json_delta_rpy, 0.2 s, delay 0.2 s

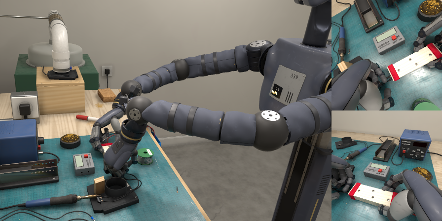R 690 -99 22, 0 59 -81, 100 1 1, 30, tips 15 24 124, 23 68 125, 6 69 125, -10 43 56, -22 42 51. L 662 16 11, -40 -22 -89, -91 -3 42, 5, tips 17 -32 106, 18 -61 107, 7 -44 74, -10 -40 66, -21 -39 60. Camera 860 744 533, -36 -85 -39, -93 35 9

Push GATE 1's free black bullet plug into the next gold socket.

{"right": {"position": {"x": 0.2, "y": 3.1, "z": 0.1}, "grip": 0.15}, "left": {"position": {"x": -0.7, "y": -5.0, "z": 0.9}, "grip": 0.06}}
